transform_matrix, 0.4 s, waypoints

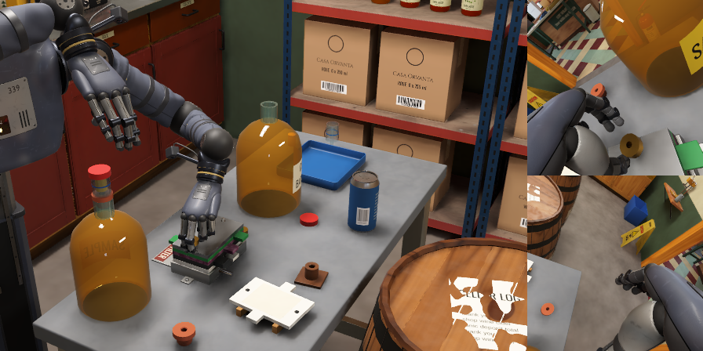R 494 35 459, 0 0 -100, 100 0 0, 96, tips 15 -12 123, 21 106 124, 4 106 125, -13 107 122, -28 104 102. L 430 244 100, 3 -5 -100, -50 87 -6, 36, tips 11 -21 124, 24 -72 126, 7 -72 126, -10 -40 66, -21 -39 60. Camera 1517 -562 987, -65 60 -47, 68 73 0
right matrix: 0.000 1.000 -0.001 0.494 1.000 0.000 0.000 0.035 0.000 -0.001 -1.000 0.459; gripper: 0.096; thumb: 0.015 -0.012 0.123; index: 0.021 0.106 0.124; middle: 0.004 0.106 0.125; ring: -0.013 0.107 0.122; little: -0.028 0.104 0.102
left matrix: -0.867 -0.497 0.032 0.430 -0.498 0.866 -0.053 0.244 -0.001 -0.062 -0.998 0.100; gripper: 0.036; thumb: 0.011 -0.021 0.124; index: 0.024 -0.072 0.126; middle: 0.007 -0.072 0.126; ring: -0.010 -0.040 0.066; little: -0.021 -0.039 0.060

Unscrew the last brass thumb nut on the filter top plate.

right matrix: 0.000 1.000 -0.001 0.494 1.000 0.000 0.000 0.034 0.000 -0.001 -1.000 0.459
left matrix: -0.867 -0.498 0.004 0.412 -0.498 0.867 0.000 0.250 -0.003 -0.002 -1.000 0.099; gripper: 0.037; thumb: 0.015 -0.020 0.125; little: -0.021 -0.039 0.059
